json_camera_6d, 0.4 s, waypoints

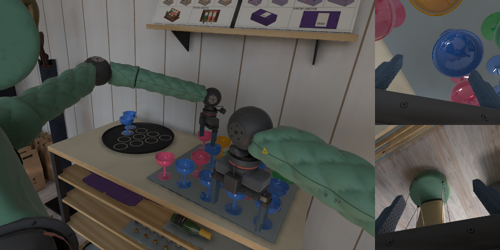R 111 200 540, -6 93 36, 72 29 -63, 110. L 95 67 1131, -7 93 37, 38 37 -85, 108. Base. Camera 611, 6 -93 -37
{"right": {"position": [0.111, 0.200, 0.540], "rotation": [0.693, -0.223, 0.686, 0.718, 0.295, -0.630], "gripper": 0.110}, "left": {"position": [0.095, 0.067, 1.131], "rotation": [0.921, -0.082, 0.381, 0.383, 0.367, -0.848], "gripper": 0.108}, "base": [0.000, 0.000, 0.000]}

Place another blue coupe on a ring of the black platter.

{"right": {"position": [0.111, 0.200, 0.539], "rotation": [0.693, -0.223, 0.686, 0.719, 0.292, -0.631], "gripper": 0.110}, "left": {"position": [0.126, 0.079, 1.113], "rotation": [0.930, -0.077, 0.360, 0.362, 0.364, -0.858], "gripper": 0.108}, "base": [0.000, 0.000, 0.000]}
